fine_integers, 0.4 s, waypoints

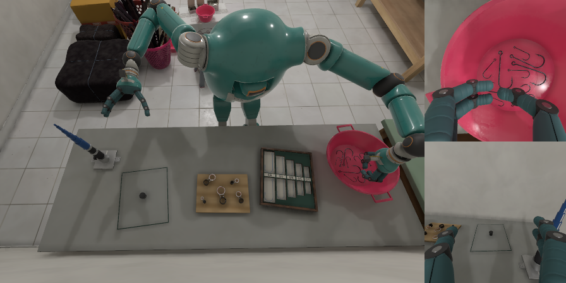R 266 -501 985, 99 -6 -14, -4 -99 12, 126, tips 0 -75 146, 12 74 147, -12 74 147. L 530 414 811, 2 -1 -100, -98 22 -2, 6, tips 0 12 129, 12 -11 131, -12 -11 131. Base. Camera 700 -221 1567, -43 4 -90, 10 99 -1
26560,-50143,98519,22883,652,19774,12610,0,-7489,14558,1151,7366,14673,-1152,7366,14673,53011,41365,81087,-19578,24432,-305,555,0,1171,12948,1152,-1094,13059,-1151,-1094,13059,0,0,0

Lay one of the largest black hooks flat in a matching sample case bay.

26570,-50139,98487,22891,657,19764,12610,0,-7487,14559,1151,7360,14675,-1152,7360,14675,52040,40549,74186,-19643,24295,-217,567,0,1175,12951,1152,-1114,13013,-1152,-1114,13013,1,-1,0
